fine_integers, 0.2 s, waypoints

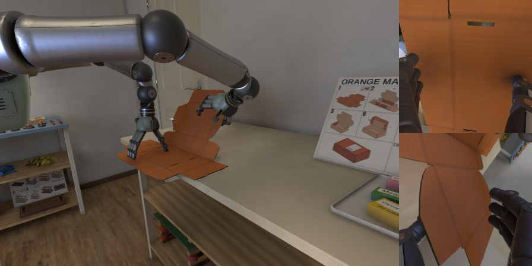R 699 -128 151, 2 88 -48, -60 39 69, 70, tips 0 -46 145, 23 43 147, 0 43 147, -23 43 147. L 486 23 23, -10 -1 -99, 99 4 -10, 126, tips 0 79 143, 23 -74 147, 0 -74 147, -23 -74 147. Base. Camera 127 -892 326, 54 81 -24, 82 -57 -7
69878,-12835,15101,-7618,23180,13641,7049,0,-4568,14457,2303,4250,14677,0,4250,14676,-2303,4250,14676,48578,2336,2327,-21263,-22194,1171,12610,0,7905,14326,2303,-7373,14670,0,-7422,14650,-2303,-7412,14654,0,0,0

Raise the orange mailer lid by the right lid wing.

67645,-13078,17634,-9511,22423,12983,6589,0,-4096,14451,2303,4261,14677,0,4261,14677,-2303,4262,14677,48342,2326,1748,-21194,-21912,1501,12082,0,6955,14730,2303,-7309,14704,0,-7404,14655,-2303,-7404,14655,-3,2,4
